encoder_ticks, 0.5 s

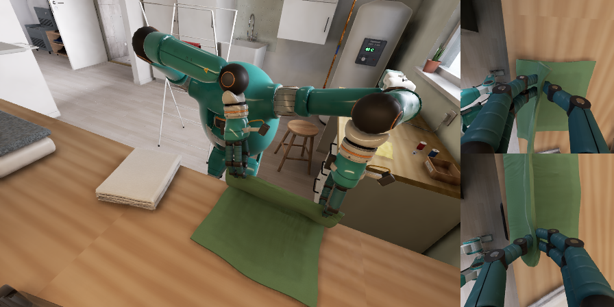R joints 151 25 -92 82 110 -64 90, 478 196 114, 26 29 -92, 96 -7 25, 1, tips 0 -13 145, 12 5 146, -12 4 146. L joints 140 102 -97 99 -73 95 24, 489 420 109, 9 0 -100, 100 -3 9, 1, tips 0 14 146, 12 -5 147, -12 -4 147. Torso joints 358. Camera 882 310 483, -75 -28 -60, -40 91 8
3770,2336,998,2983,3295,1322,3072,1,0,-13,145,12,5,146,-12,4,146,3645,3204,949,3171,1212,3125,2322,1,0,14,146,12,-5,147,-12,-4,147,358

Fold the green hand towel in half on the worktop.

3737,2309,921,2938,3186,1396,3090,0,0,20,123,12,-20,131,-12,-21,131,3568,3086,926,3029,1200,3007,2254,0,0,-21,124,12,22,131,-12,25,130,358
